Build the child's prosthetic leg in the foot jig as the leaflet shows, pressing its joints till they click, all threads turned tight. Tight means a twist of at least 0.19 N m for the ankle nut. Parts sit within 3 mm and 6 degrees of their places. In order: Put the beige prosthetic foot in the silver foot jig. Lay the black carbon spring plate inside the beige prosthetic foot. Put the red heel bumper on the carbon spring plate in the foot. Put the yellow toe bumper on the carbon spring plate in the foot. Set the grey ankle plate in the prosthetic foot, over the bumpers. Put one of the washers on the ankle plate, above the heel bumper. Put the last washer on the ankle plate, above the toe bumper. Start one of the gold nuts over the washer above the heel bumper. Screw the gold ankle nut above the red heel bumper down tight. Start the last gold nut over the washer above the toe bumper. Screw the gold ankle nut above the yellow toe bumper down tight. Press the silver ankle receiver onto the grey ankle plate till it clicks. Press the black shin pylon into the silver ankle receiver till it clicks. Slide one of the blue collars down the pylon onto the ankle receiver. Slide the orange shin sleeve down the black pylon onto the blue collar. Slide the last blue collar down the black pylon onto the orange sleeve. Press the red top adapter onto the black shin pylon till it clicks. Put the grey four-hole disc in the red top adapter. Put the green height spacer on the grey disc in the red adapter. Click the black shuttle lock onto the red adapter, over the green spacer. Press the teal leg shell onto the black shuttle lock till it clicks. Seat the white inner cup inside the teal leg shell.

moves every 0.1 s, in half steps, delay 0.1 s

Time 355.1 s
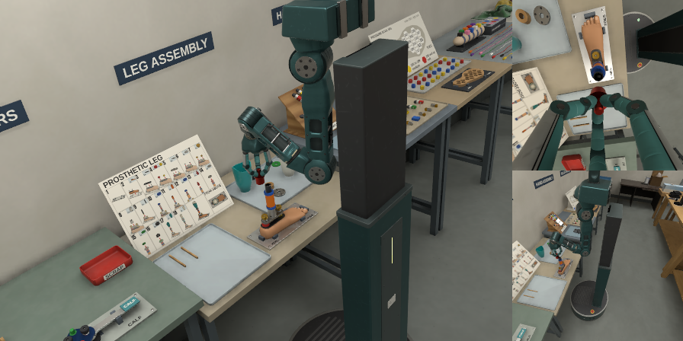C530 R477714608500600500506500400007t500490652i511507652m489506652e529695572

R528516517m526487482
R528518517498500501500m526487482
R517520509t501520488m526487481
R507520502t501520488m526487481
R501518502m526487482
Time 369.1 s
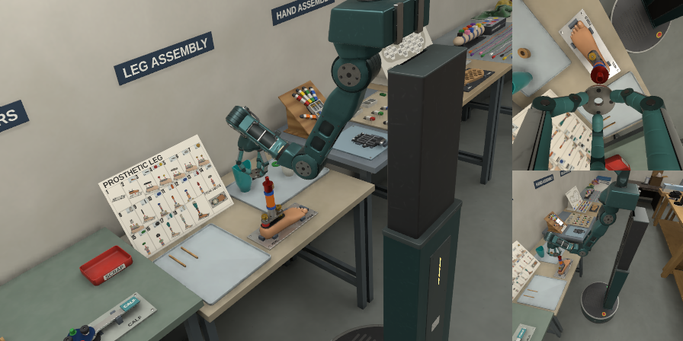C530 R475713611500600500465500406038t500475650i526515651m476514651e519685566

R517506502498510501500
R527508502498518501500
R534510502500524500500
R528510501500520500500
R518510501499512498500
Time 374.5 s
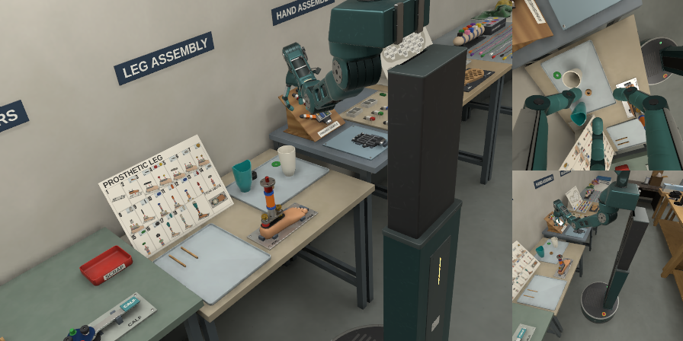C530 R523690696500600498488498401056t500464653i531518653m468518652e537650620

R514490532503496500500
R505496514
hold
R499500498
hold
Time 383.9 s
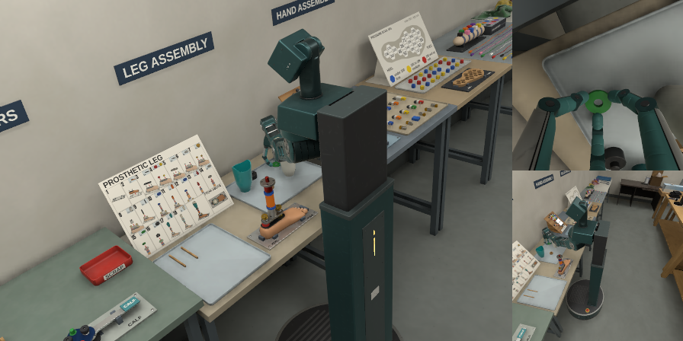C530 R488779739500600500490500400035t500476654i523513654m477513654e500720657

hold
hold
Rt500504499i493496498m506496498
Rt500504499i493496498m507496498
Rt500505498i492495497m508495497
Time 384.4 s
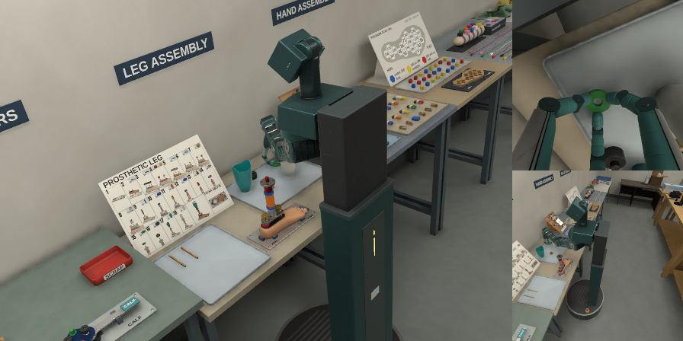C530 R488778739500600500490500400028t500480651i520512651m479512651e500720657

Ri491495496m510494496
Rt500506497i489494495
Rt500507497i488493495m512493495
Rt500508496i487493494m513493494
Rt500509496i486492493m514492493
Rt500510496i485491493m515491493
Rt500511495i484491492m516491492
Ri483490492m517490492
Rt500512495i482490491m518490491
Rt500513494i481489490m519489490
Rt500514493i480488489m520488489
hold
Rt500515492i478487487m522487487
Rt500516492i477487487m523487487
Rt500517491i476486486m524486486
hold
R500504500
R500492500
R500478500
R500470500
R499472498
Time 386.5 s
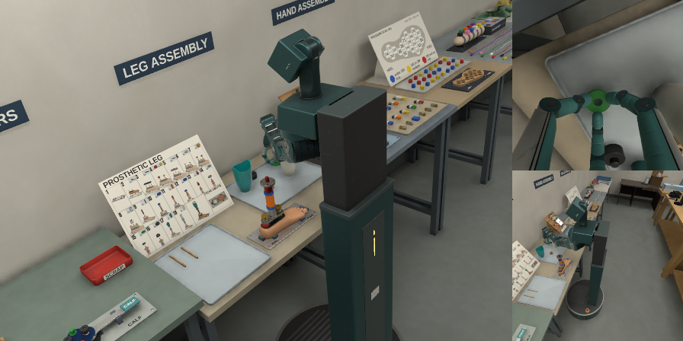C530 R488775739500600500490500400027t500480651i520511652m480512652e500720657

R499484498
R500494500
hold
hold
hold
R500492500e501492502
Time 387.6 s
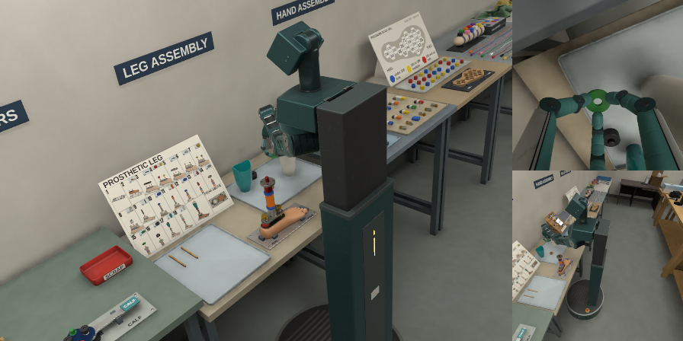C530 R488764739500600500490500400027t500480651i520511652m480512652e500711657

R500452500e501456502
R500456500e501456502
R500458500e500456500
R500460500e500456500
R500458500e500458500
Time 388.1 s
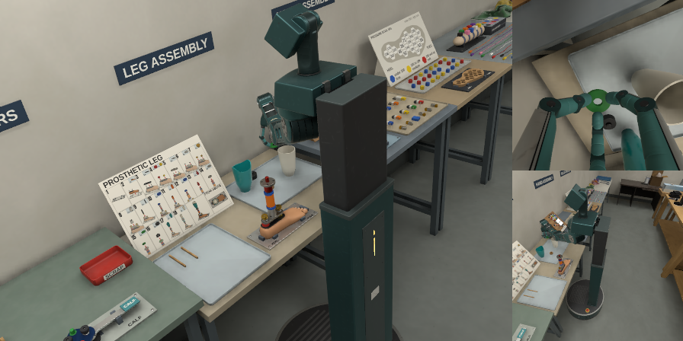C530 R488750739500600500490500400027t500480651i520511652m480512652e500698657

R500460500e500460500
R500468500e500462500
R499482498e502470499
hold
hold
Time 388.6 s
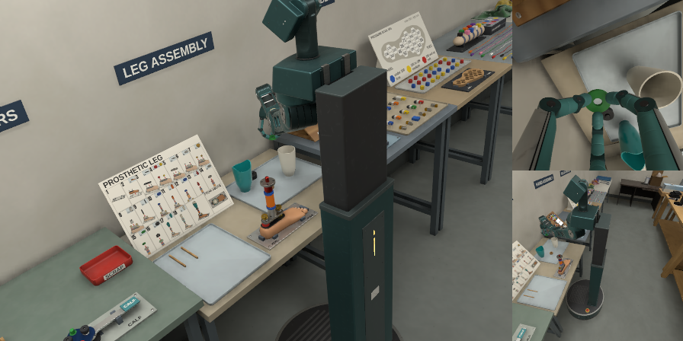C530 R488742739500600500490500400027t500480651i520511652m480512652e500690657

R500500500
hold
hold
B498500500
B491500500
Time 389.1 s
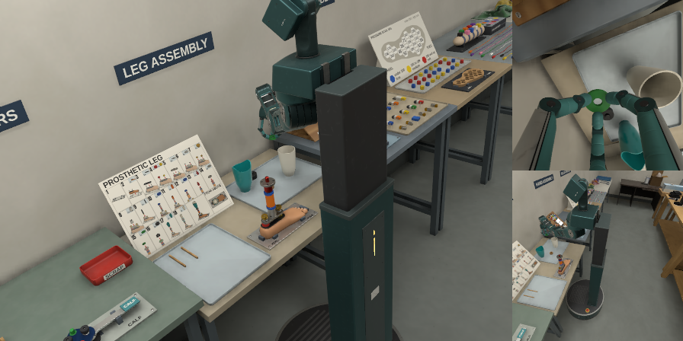C530 R488743739500600500490500400027t500480651i520511652m480512652e500690657

B480500500
B469500500
B459500500
B450500500
B443500500
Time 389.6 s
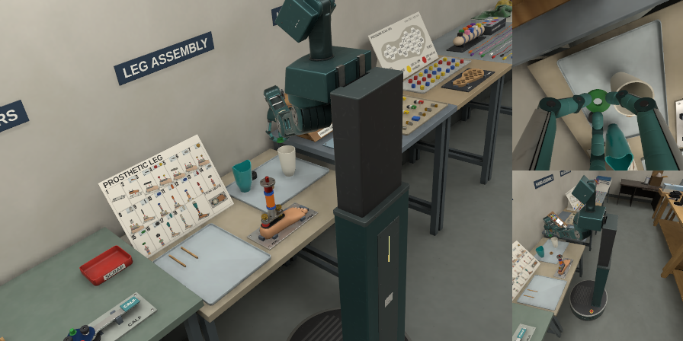C530 R501743726500600500490500400027t500480651i520511652m480512652e513690644

B438500500
R502498499 B436500500
B435500500
B435500499
B438500499
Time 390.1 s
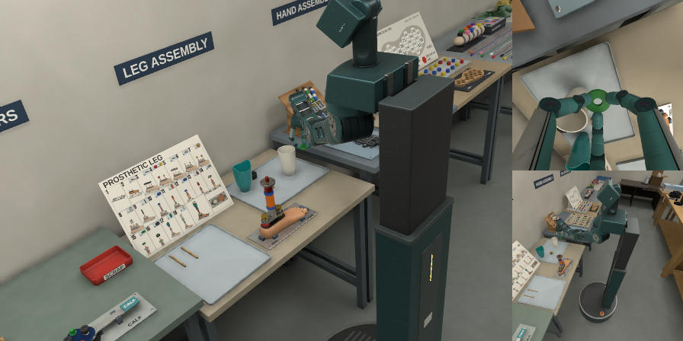C530 R527742701500600500490500400027t500480651i520511652m480512652e539690619

B443500500
B449500500
B456500500
B466500500
B477500500
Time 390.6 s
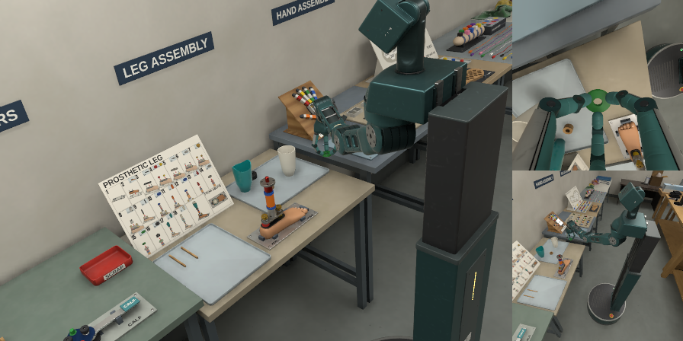C530 R546742682500600500490500400027t500480651i520511652m480512652e558690600

B488500500
hold
hold
hold
hold
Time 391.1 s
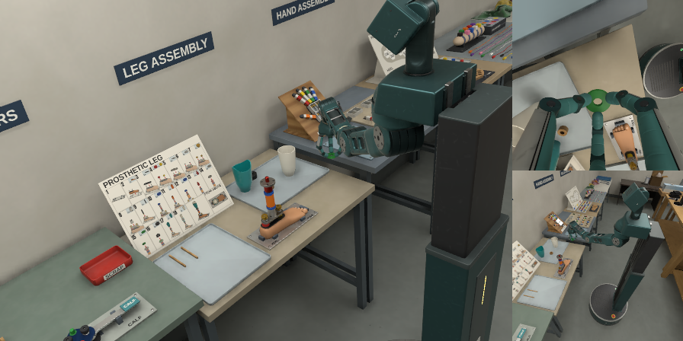C530 R547743680500600500490500400027t500480651i520511652m480512652e560690598

hold
hold
hold
hold
R490492490500498500500
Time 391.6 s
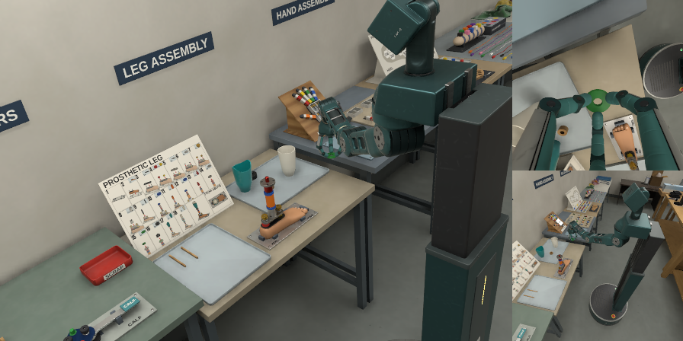C530 R547743680500600500490500400027t500480651i520511652m480512652e560690598

R479482476500496500500
R460468458500494500500
R446458443500492500500
R438454437500492500500
R437456432499492498500
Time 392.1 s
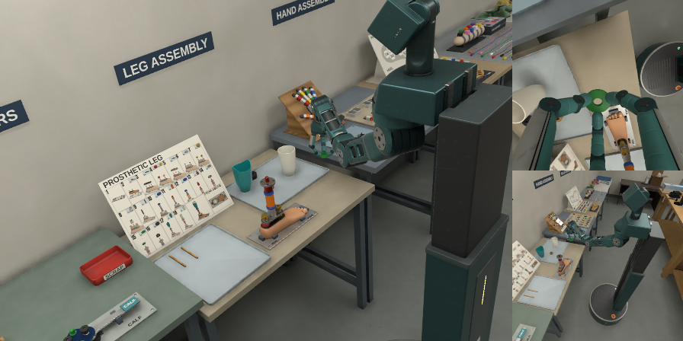C530 R536734668500600501496501400027t500480651i520511652m480512652e554699591

R437456432497490500500
R436458433497490500500
R435462432497492500500
R433466430500492500500
R432468429500490500500
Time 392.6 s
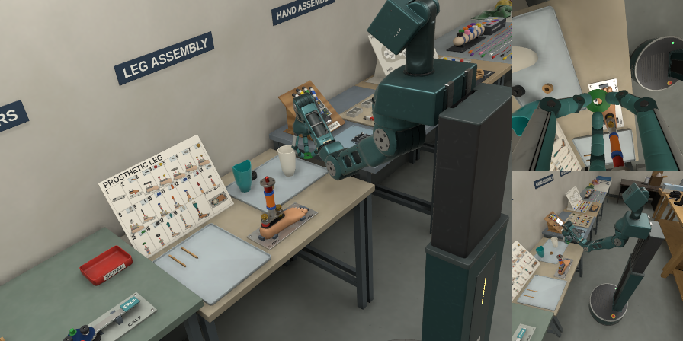C530 R518723650500600501504501400027t500480651i520511652m480512652e544703584

R432470429497490500500
R433472430497492500500
R431476430498492501500
R431480430500490500500
R431484427499490498500
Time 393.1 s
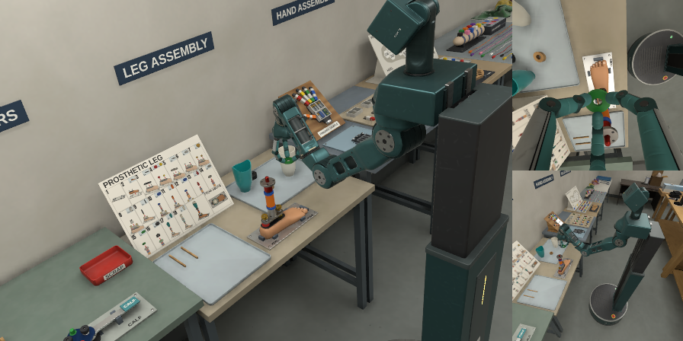C530 R499716630500600501513501401027t500480651i520511652m480512652e533703575

R431486427497490500500
R432490429498492501500
R436492433500492500500
R443494440500492500500
R460496458
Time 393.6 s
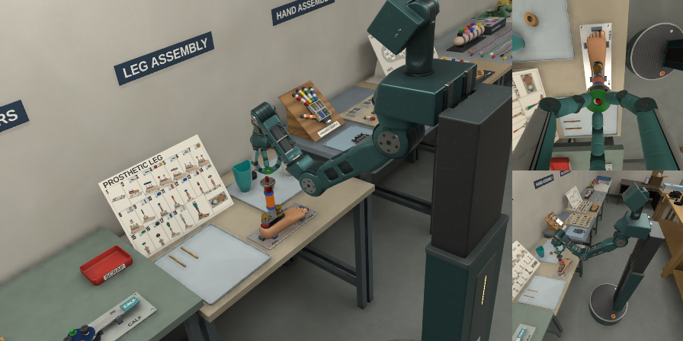C530 R482713611500600500521500402027t500480651i520511652m480512652e522702565

R476498476498498501500
R490500490498498501500
R498500497
R500500500
hold
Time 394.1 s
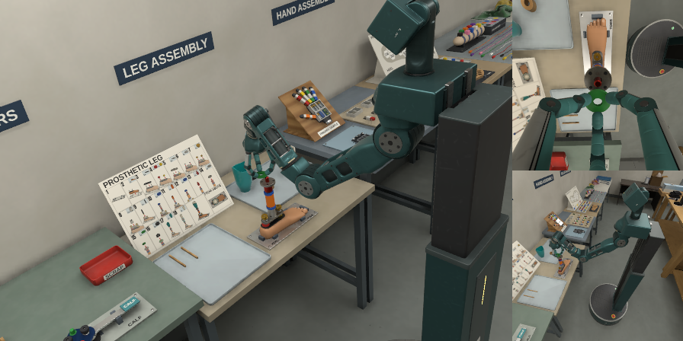C530 R478713607500600500523500403027t500480651i520511652m480512652e520702564

hold
R509504508
R517510515502500499500
R521514517
R518514517500500497500
R511514511
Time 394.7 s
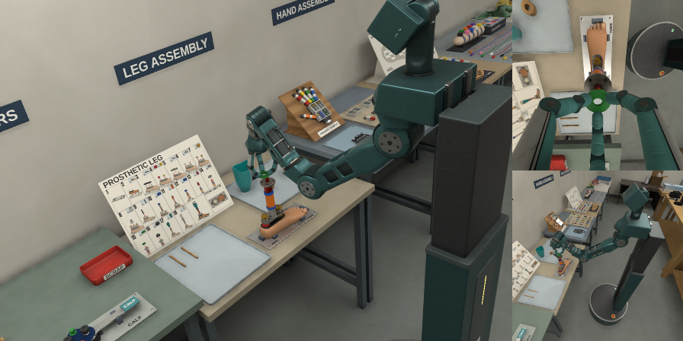C530 R482715610501600500523500403027t500480651i520511652m480512652e523704565

R505516504
R502516499
R499512498
hold
R500502500
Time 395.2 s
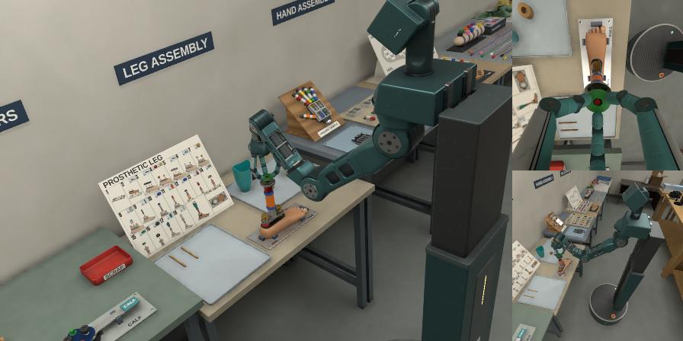C530 R483719611501600500523500403027t500480651i520511652m480512652e524705564

hold
hold
R500506500
R500510500
R500512500
R500512500i476486485
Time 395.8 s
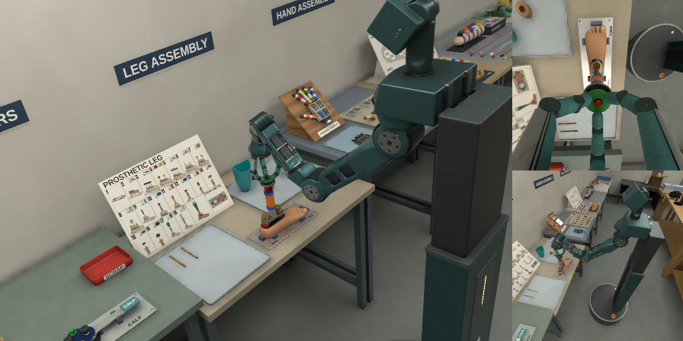C530 R483721611502600500523500403027t500480651i520511652m480512652e525706564

R500508500t500510494i483490490m517490490
Rt500497499i497498497m503498497
Rt500488502i508504501m493504501
Rt500486502i510506501m490506501
Rt500489502i510506502m490506502
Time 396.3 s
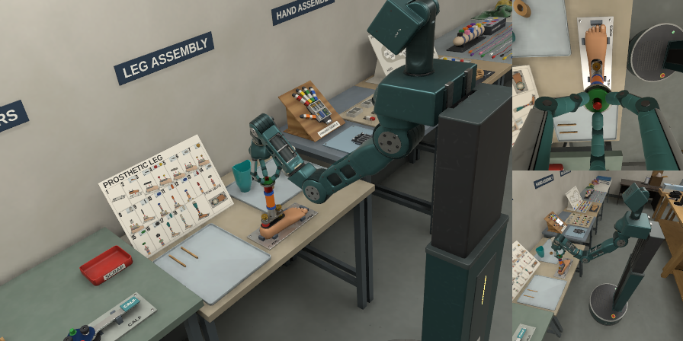C530 R483722611501600500523500403041t500470652i525514652m475514652e526707563

Rt500496500i505503501m495503501
Ri501501500m499501500
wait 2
R500482500
R501464502t500497500i503502500m497502500
R509460508501502502500t500493500i506504500m494503500
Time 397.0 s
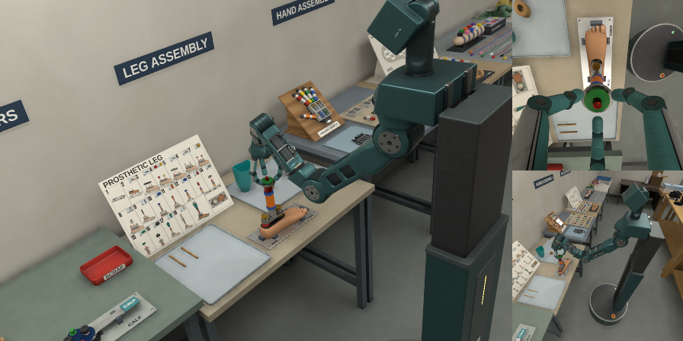C530 R483719611501600500523500403050t500466652i529517652m471517652e524705564

R520468520500506500500
R541482539500514500500
R560498558500520500500
R571510569500524500500
R575518574500524500500
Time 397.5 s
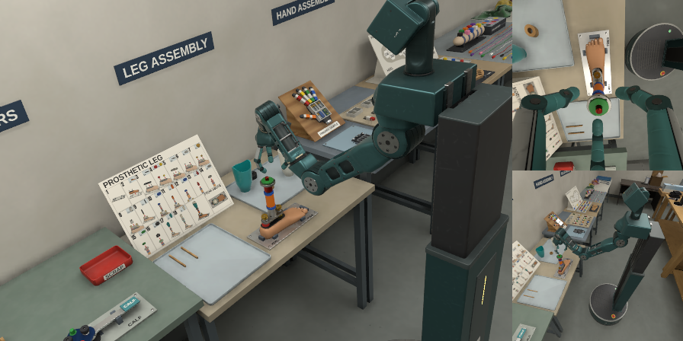C530 R493714621501600500511500401064t500460652i535520652m465520652e529703572

R576524572500524500500
R575530571500526500500
R571538569501526502500
R567544567501524502500
R561548559502522499500
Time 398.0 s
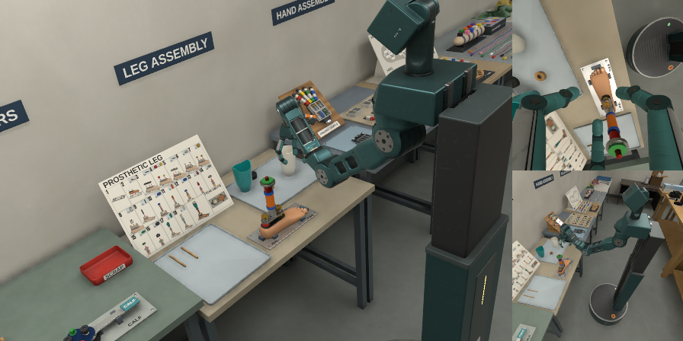C530 R513722641500600500487500401064t500460652i535520652m465520652e541704580

R551546549502520499500
R537534535501516502500
R522520521501510502500
R509508508502504499500
hold
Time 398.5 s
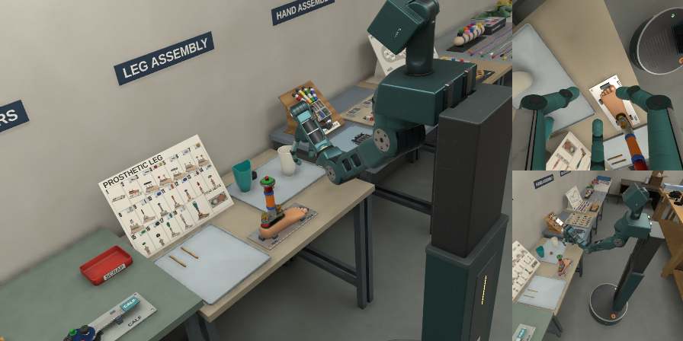C530 R524732651500600500473500404064t500460652i535520652m465520652e546705583

hold
R500500500
hold
B506500500
B516500500
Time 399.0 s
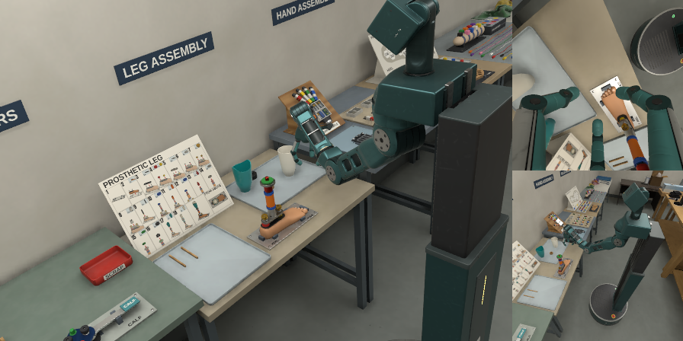C530 R524732652500600500473500404064t500460652i535520652m465520652e545705583

B527500500
B537500500
B546500500
B554500500
B560500500
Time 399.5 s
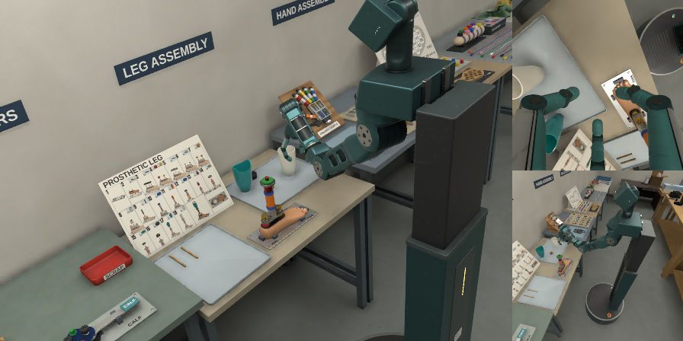C530 R510732665500600500473500404064t500460652i535520652m465520652e530705598

B563500499
B565500499
B565500500
B563500500
B559500500
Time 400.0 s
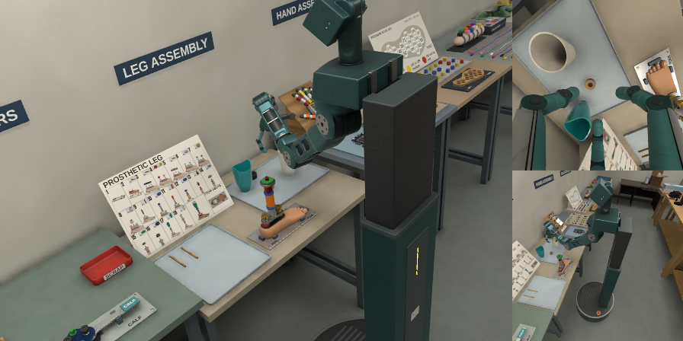C530 R485732690500600500473500404064t500460652i535520652m465520652e505705623

B553500500
B546500500
B537500500
B526500500
B515500500
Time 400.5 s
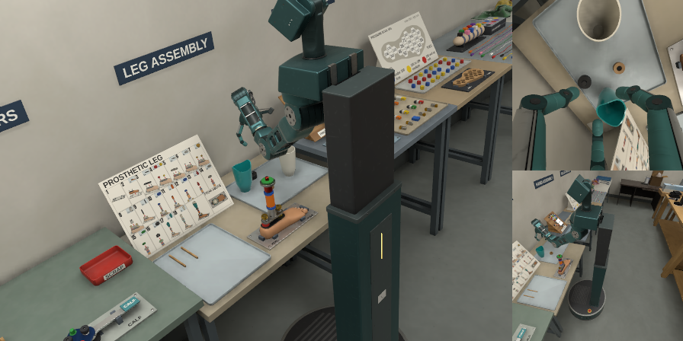C530 R467732708501600500473500404064t500460652i535520652m465520652e488705640

hold
hold
hold
hold
hold
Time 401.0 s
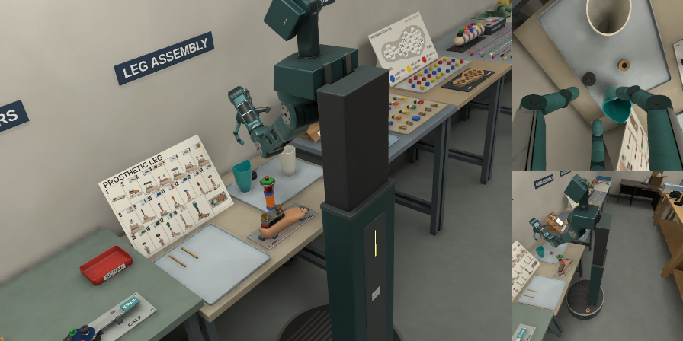C530 R466731709500600500473500404064t500460652i535520652m465520652e487705640

hold
hold
hold
R502502499
R500514500e500514500
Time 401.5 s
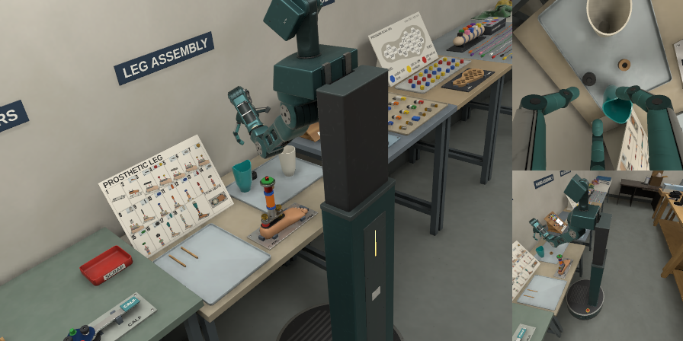C530 R466732709500600500473500404064t500460652i535520652m465520652e488705640

R498530501e500530500
R500540500e500540500
R500540500e500540500
R500532500e498534501
R500516500e498520501
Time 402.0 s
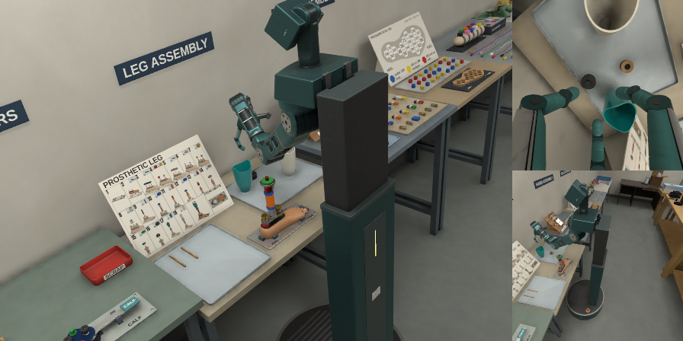C530 R466741710500600500473500404064t500460652i535520652m465520652e487714640

hold
hold
hold
hold
R495516504
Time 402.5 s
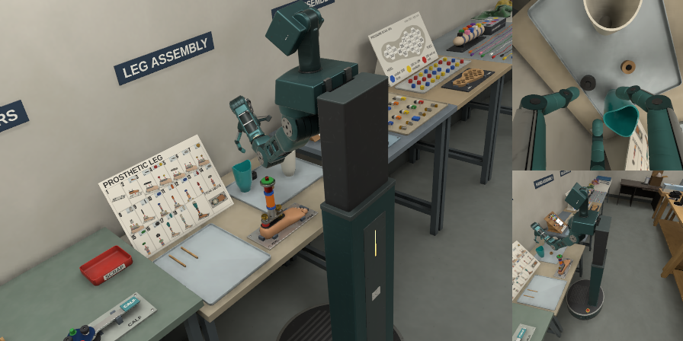C530 R466742710500600500473500404064t500460652i535520652m465520652e487715641

R491536507
R484562512
R481580518
R481584518
R482576516
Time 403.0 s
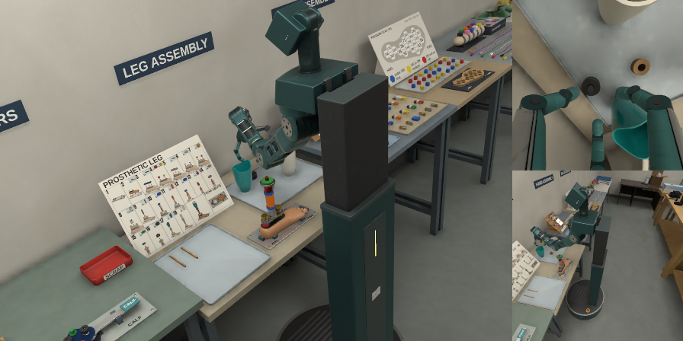C530 R462759713501600500473500404064t500460652i535520652m465520652e487716640

R487556513
R491532507501500502500
R495514504
hold
hold
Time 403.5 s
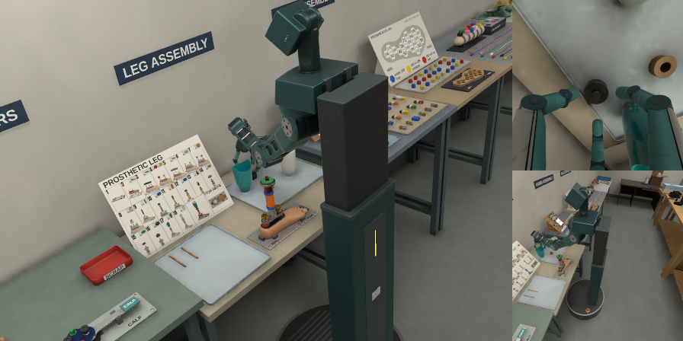C530 R459767715500600500473500404064t500460652i535520652m465520652e486715640

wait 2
R501512502t500502500i497499500m502499500
R502526503t500510498i488493497m512493497
R500538503t500502500i497498500m503498500
R498542501i502501501m499501501
R500536500
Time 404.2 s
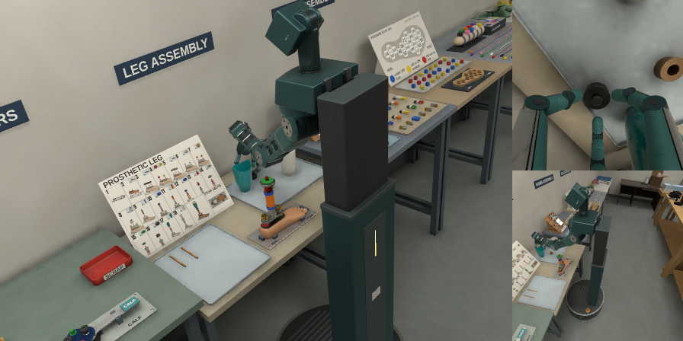C530 R460774716500600500473500404051t500465652i529517651m471517651e486714641

R500526500
R500514500
hold
hold
Rt500502500i497498500m503498500
Rt500508500i492496500m507496500
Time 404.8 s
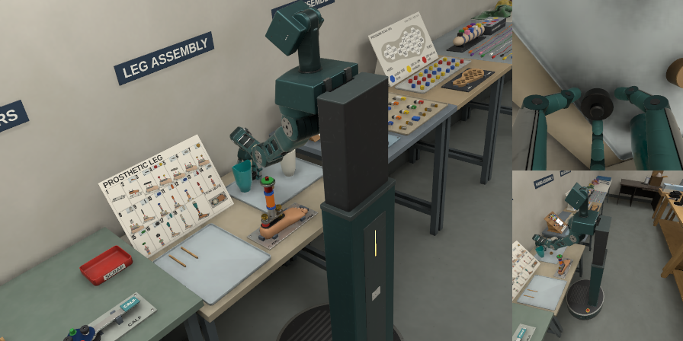C530 R460779716500600500473500404058t500462652i533519653m468519653e486714641

Rt500511500i489494500m511494500
Rt500512500i490494500m510494500
Rt500504498i494496497m507496497
Rt500512494i483490491m518489490
Rt500521490i473485484m528484483
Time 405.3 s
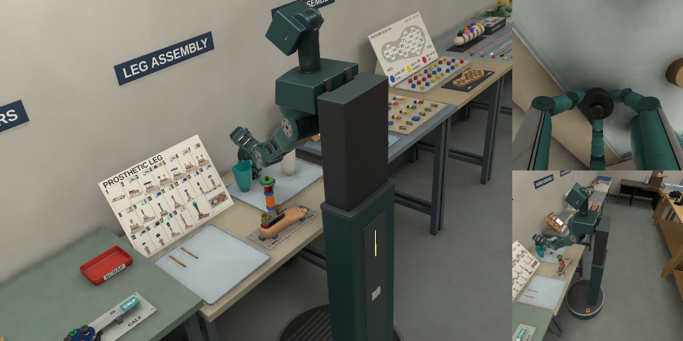C530 R460779716500600500473500404044t500469652i525515652m474515653e486714641

Rt500522490i473485485m528484484
Rt500521491
hold
hold
R500484500
R500468500
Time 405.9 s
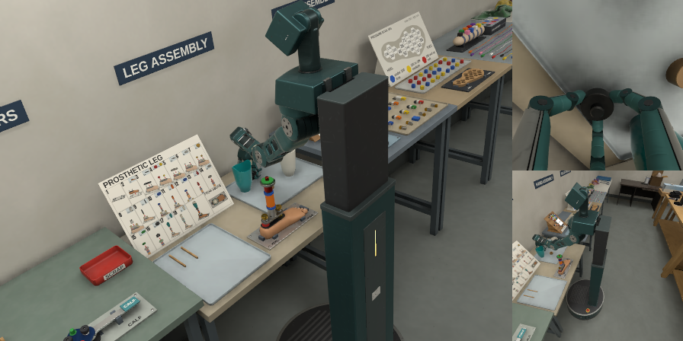C530 R460778716500600500473500404042t500470651i525514652m474515652e486714641

R500450500
R500438500
R500448500
R500468500
R500486500
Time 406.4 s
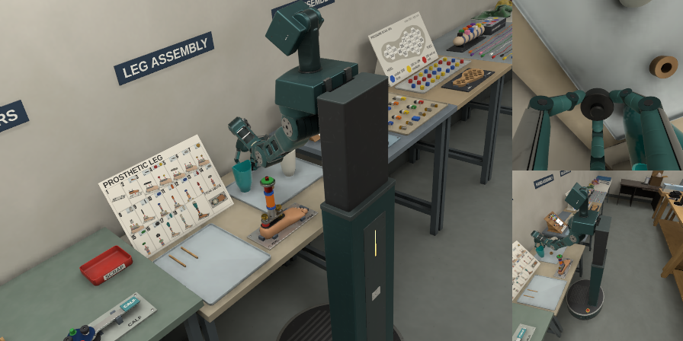C530 R460765716500600500473500404042t500470651i525514652m474515652e486714641

hold
hold
R500498500
R500490500e498490501
R500478500e498476501
R500464500e500462500
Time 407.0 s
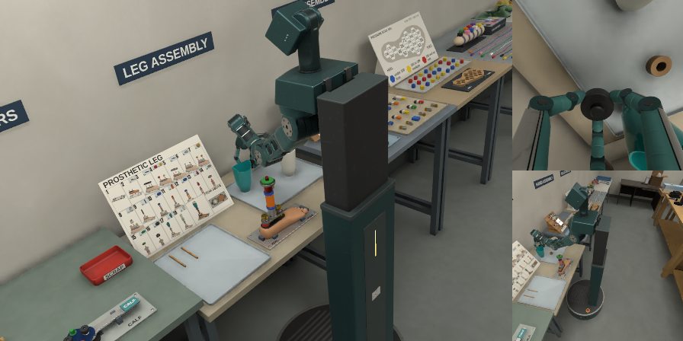C530 R460763716500600500473500404042t500470651i525514652m474515652e486712641

R502454499e500456500
R502444499e500454503
R500448500e500454503
R500454500e498456501
R500458500e498456501
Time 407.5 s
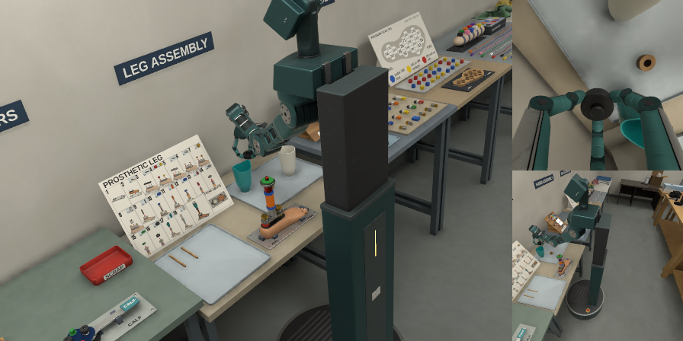C530 R460749716500600500473500404042t500470651i525514652m474515652e486699641

R500458500e498456501
R500458500e498456501
R500460500e500458500
R500468500e500460500
R502482499e500472500
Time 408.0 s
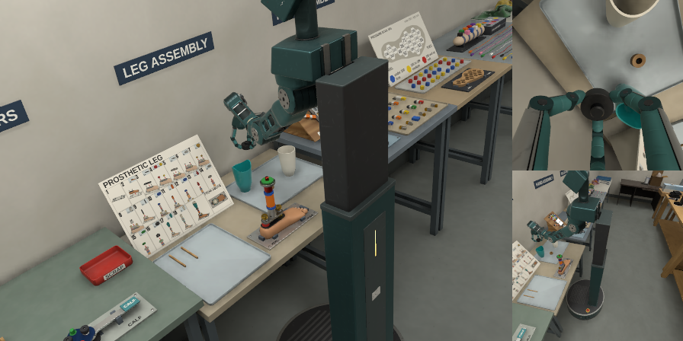C530 R460738716500600500473500404042t500470651i525514652m474515652e486688641

Re500490500
R500500500m527483485
Rm527483485
Rm526483485
Rm526483485
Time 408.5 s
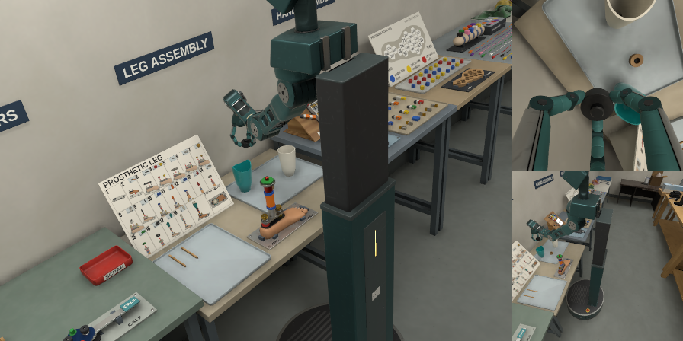C530 R460737716500600500473500404042t500470651i525514652m474515652e486686641

Rm526483485 B497500500
Ri475485486m526483485 B489500500
Rm526483485 B478500500
Rm526483485 B466500500
Rm526483485 B455500500
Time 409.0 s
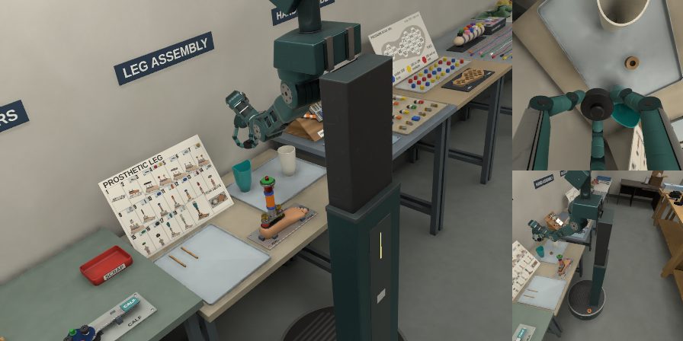C530 R465738710500600500473500404042t500470651i525514652m474515652e492686635

Rm526483485 B447500500
Rm526483485 B441500500
Rm526483485 B438500499
Rm526483485 B436500499
Rm526483485 B436500500
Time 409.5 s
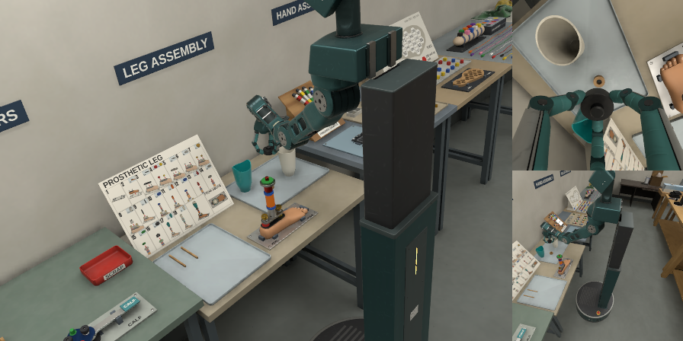C530 R489737687500600500473500404042t500470651i525514652m474515652e515686612

Rm526483485 B439500500
Rm526483485 B444500500
Rm526483485 B451500500
Rm526483485 B460500500
Rm526483485 B471500500
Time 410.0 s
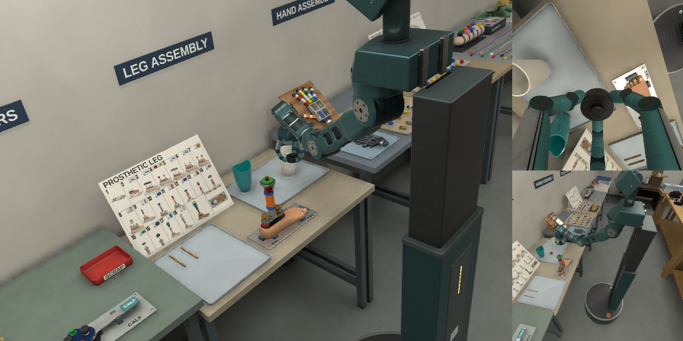C530 R510736666500600500473500404042t500470651i525514652m474515652e536686591

Rm526483485 B483500500
Rm526483485 B494500500
Rm526483485
Rm526483485
Rm526483485
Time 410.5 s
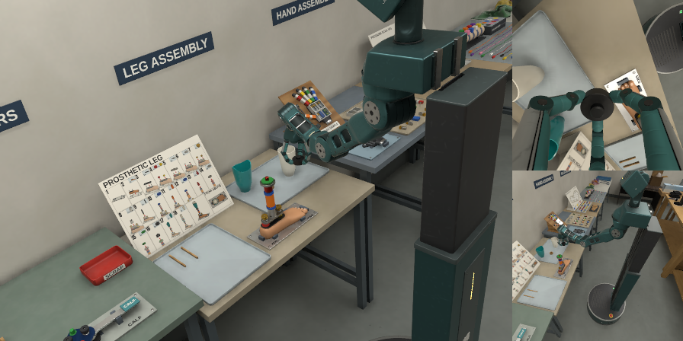C530 R513737663500600500473500404042t500470651i525514652m474515652e539686588

Rm526483485
Rm526483485
Ri475485486m526482485
Ri475485486m526482485
Ri475485486m525482485
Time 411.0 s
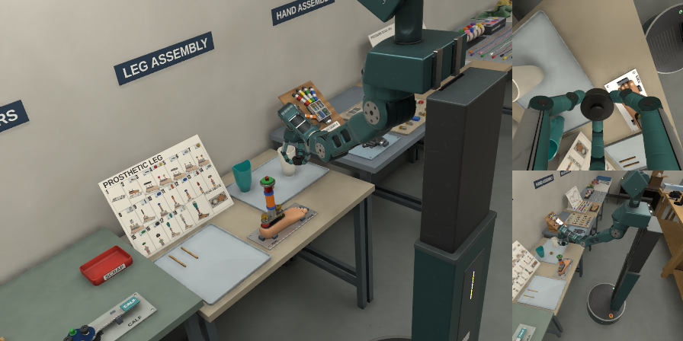C530 R513737663500600500473500404042t500470651i525514652m475515652e539686588

Ri475485486m525482485
R499496496i475485486m525482485
R493488488i475485486m525482485
R483476475500498500500i475485486m525482485
R470460455500496500500i475485486m525482485
